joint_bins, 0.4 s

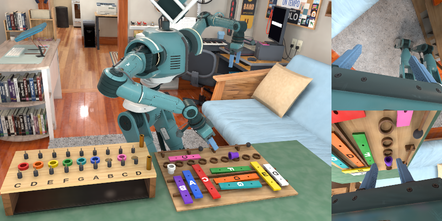R joints 86 77 -109 120 -98 35 -11, 429 -249 104, 38 44 -81, -79 61 -3, 43. L joints 29 113 -16 128 114 -89 29, 283 387 294, 0 0 -100, 0 -100 0, 110. Torso joints 395. Base. Camera 755 -1245 704, -44 80 -41, 86 51 6

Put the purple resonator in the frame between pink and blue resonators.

101 93 137 110 66 97 208 100 128 128 128 128 128 128 128 255 128 128 128 128
